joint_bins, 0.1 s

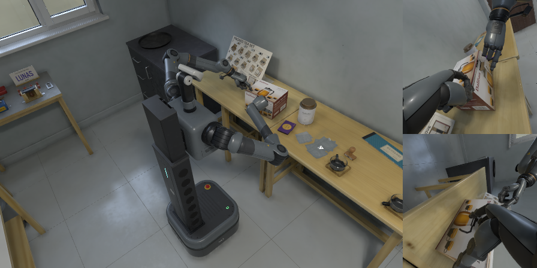R joints 45 46 -54 119 39 -54 -26, 583 -2 852, 67 -7 -74, 2 100 -8, 71, tips 17 -13 122, 29 105 124, 6 44 75, -13 40 67. L joints 104 84 -125 99 -21 27 113, 590 207 891, 9 -11 -99, -62 77 -15, 0, tips 35 -77 95, 30 -111 120, 6 -40 65, -13 -37 59. Torso joints 531. Base. Camera -490 -1003 2055, 36 62 -69, 80 -59 -11

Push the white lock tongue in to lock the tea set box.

131 128 129 127 132 128 126 188 128 128 128 128 128 128 128 128 128 128 128 128 128 128 128 128 128 128 128 0 128 128 128 128 128 128 128 128 128 128 128 128 128 128 128 128
